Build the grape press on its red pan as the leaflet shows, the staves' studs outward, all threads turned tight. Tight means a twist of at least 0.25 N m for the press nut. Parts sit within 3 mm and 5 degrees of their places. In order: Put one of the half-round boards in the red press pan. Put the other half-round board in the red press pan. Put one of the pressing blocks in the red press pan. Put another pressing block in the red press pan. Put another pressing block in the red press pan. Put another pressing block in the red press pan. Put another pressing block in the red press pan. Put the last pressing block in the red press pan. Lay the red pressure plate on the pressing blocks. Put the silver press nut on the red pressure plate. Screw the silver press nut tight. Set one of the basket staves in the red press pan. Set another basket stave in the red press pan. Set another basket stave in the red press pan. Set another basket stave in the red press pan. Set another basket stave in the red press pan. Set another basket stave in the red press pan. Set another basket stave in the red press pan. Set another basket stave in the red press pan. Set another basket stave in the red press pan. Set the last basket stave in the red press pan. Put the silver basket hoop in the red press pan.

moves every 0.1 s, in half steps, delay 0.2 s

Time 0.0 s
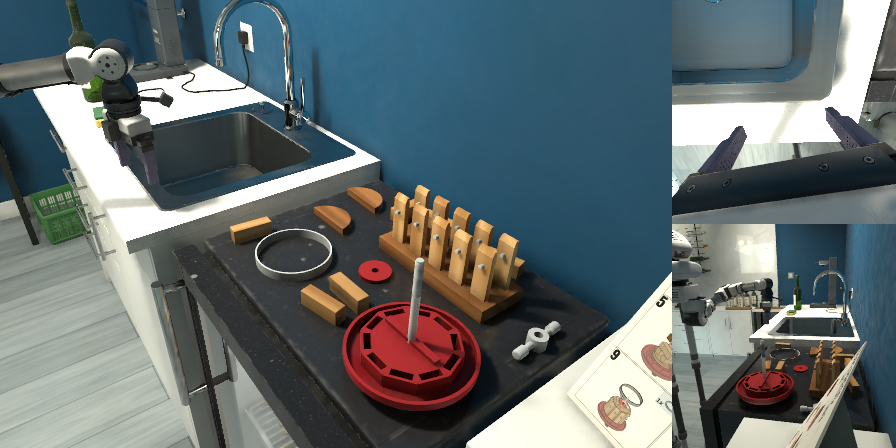C532 R400616485501600500572500430110e312572465

hold
R500496500
R500482500e500482500
R500466500e500464500
R500450500e500452500
R500444500e502450499
R500448500e502454499
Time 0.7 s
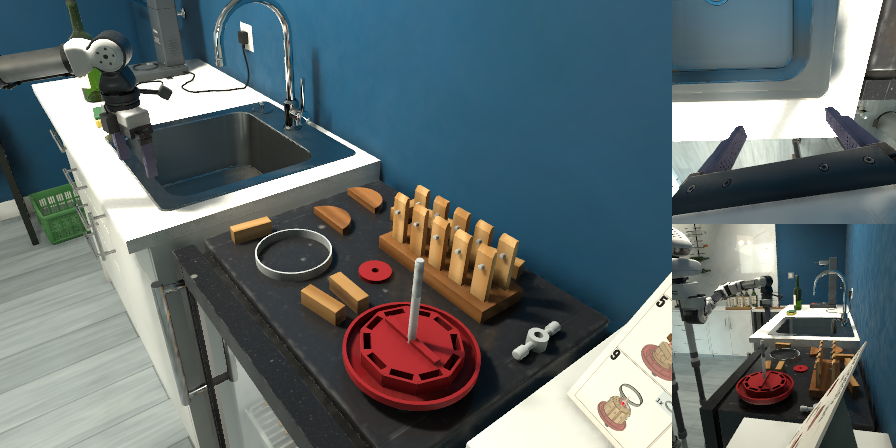C532 R400611485501600501572500430110e312569465

R500458500e500458500
R500460500e500458500
R500458500e500458500
R500460500e500460500
R500468500e498464501
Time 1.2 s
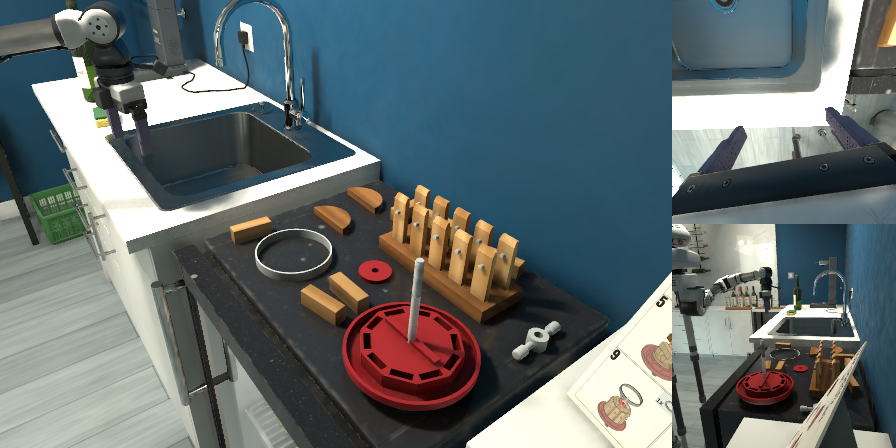C532 R400600485501600500572500430110e312557465

Re498476501
hold
hold
hold
hold
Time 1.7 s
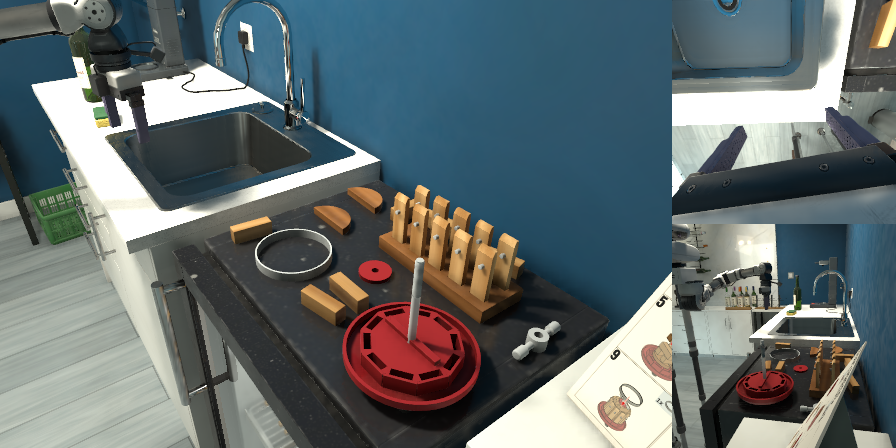C532 R400594485501600500572500430110e312550465

hold
B501498500
B503493499
B505487498
B507482497
B509477497
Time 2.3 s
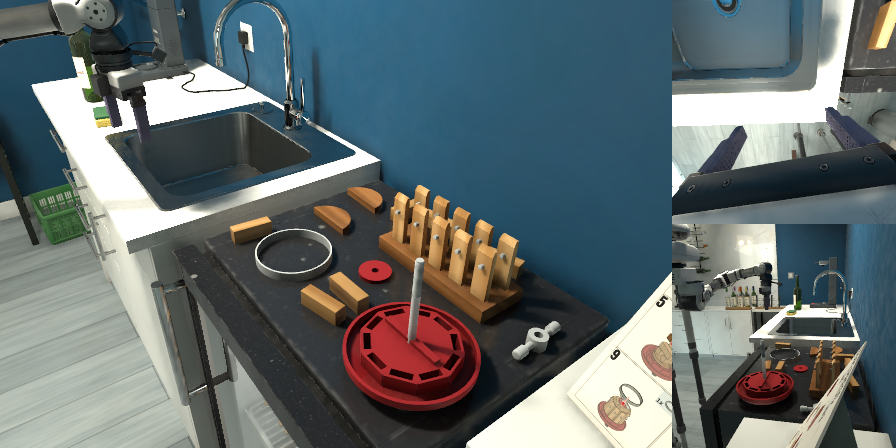C532 R401594484501600500572500430110e313550465

B511472496
B512467495
B514464494
B515461494
B516458494
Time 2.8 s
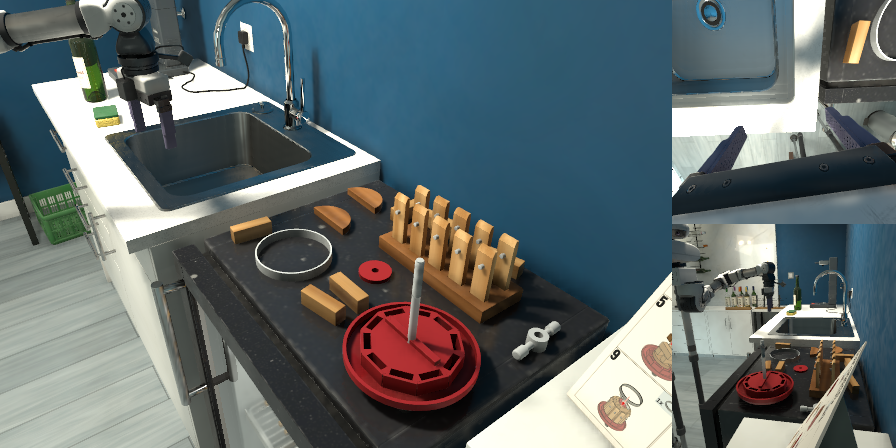C532 R417594477501600500571500429110e327550459

B516456494
B517455494
B518455493
B518455493
B517456493
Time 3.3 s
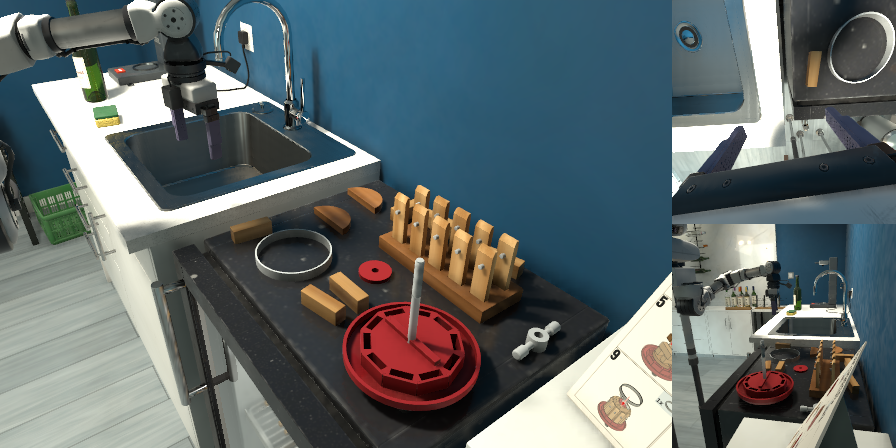C532 R441593465501600500569500428110e350550450

B516457494
B515459494
B514462495
B513466495
B512471496
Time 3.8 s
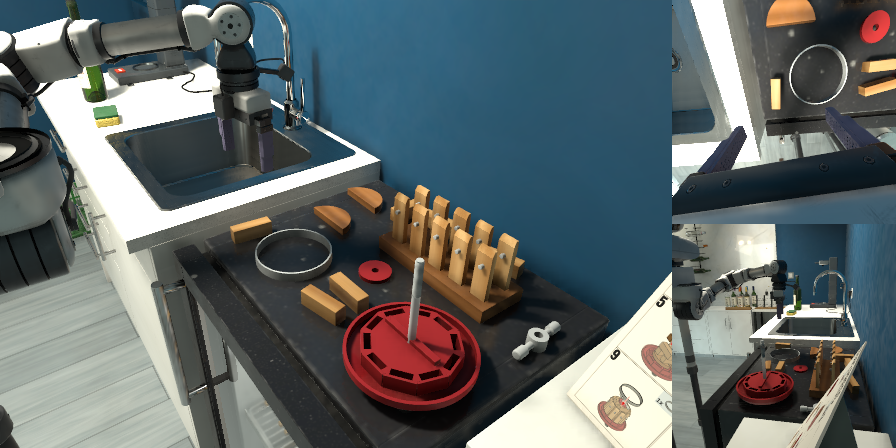C532 R466594453501600500567500426110e375550440

B510475496
B508480497
B505485498
B503491499
hold
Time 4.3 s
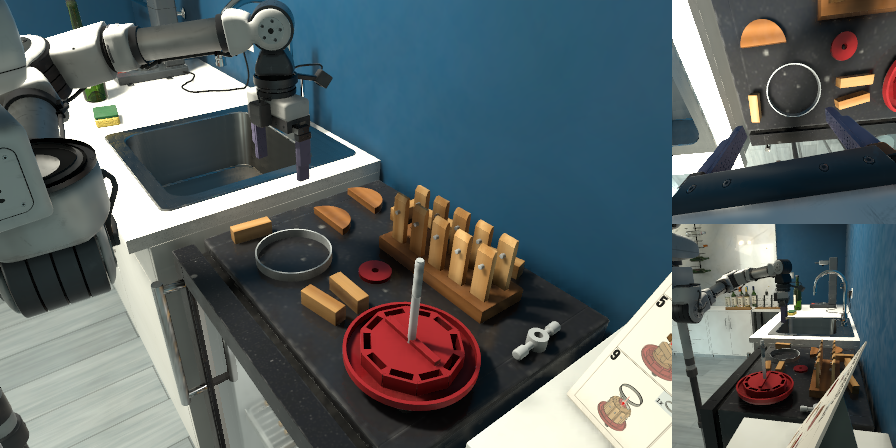C532 R481594445501600500567500425110e390550433

hold
hold
R506506511500492500460
R516514522499482503460
R531526544495466504460
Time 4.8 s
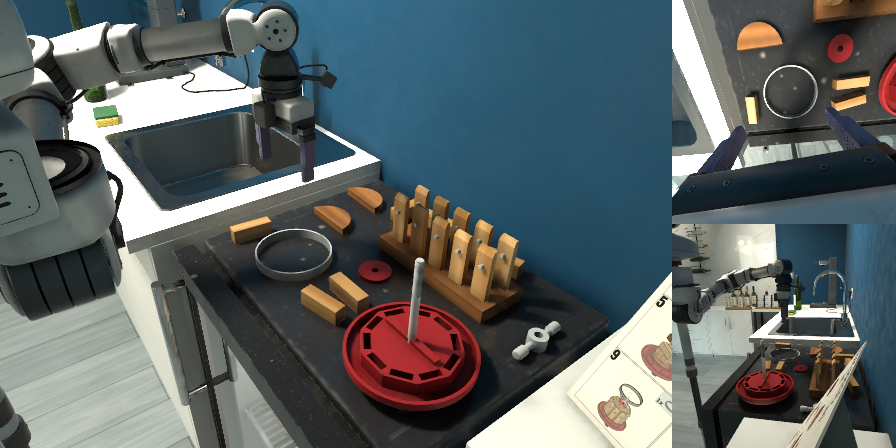C532 R482594445501600500567500425110e393550432

R544536563493452505500
R555546582493438505465
R563554592493430505500
R569556596491426503500
R570558598490424502500
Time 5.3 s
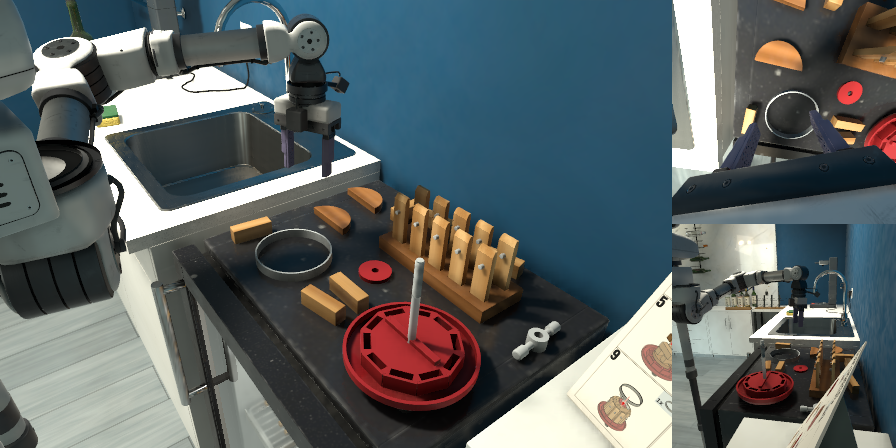C532 R490601457498600496587499451070e404551437

R570556598490424502500
R571556596491426499500
R570554594493428498500
R564554589493432498500
R551552571495446498500
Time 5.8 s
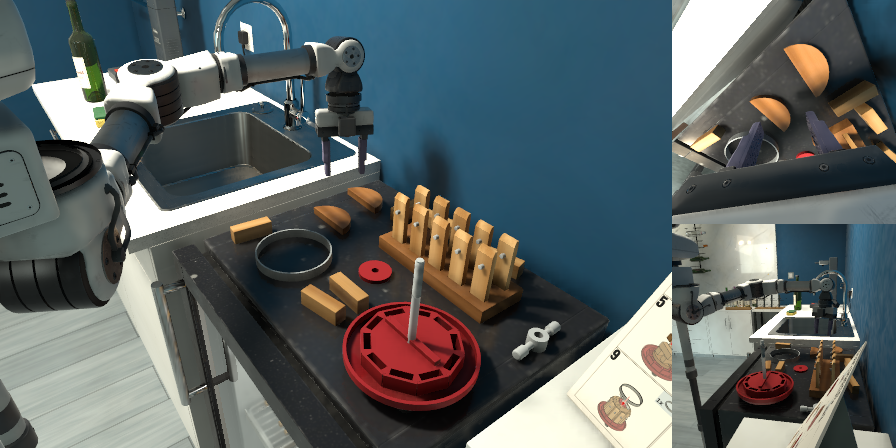C532 R508615481502599485599500515060e429560443

R537552550497462497500
R520542527501480496500
R509530512501492497500
R501514504
hold
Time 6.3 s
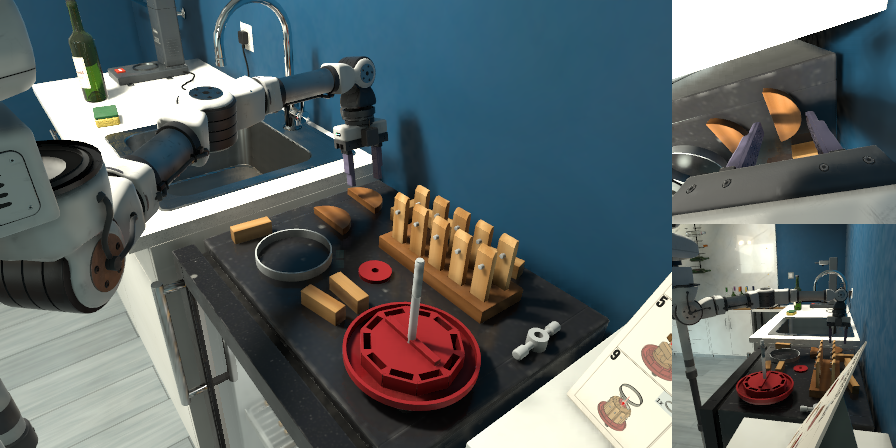C532 R520628497511598483584500554060e451570441

hold
R500500500
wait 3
R498506501
R497514503500498500500
R497524503
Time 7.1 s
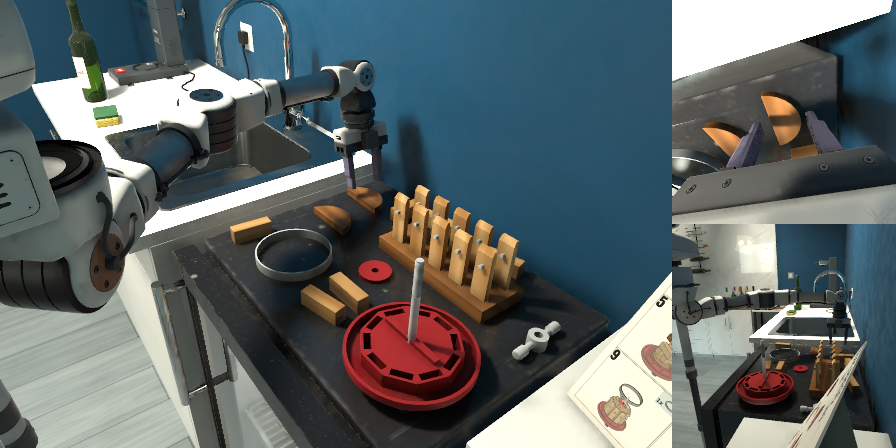C532 R520629497511598483584500554060e451571441

R499528503
R501524502
R501518502
R500508500
hold
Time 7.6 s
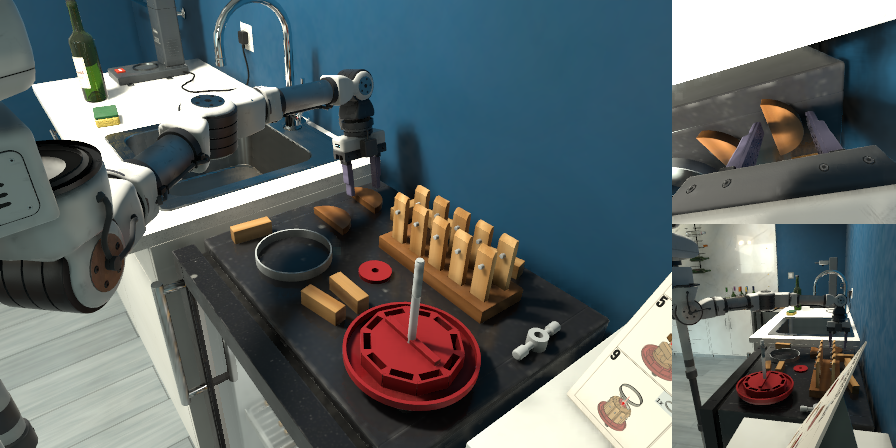C532 R519634498512598483584500555060e451574441

hold
R500500500500500500474
hold
hold
hold
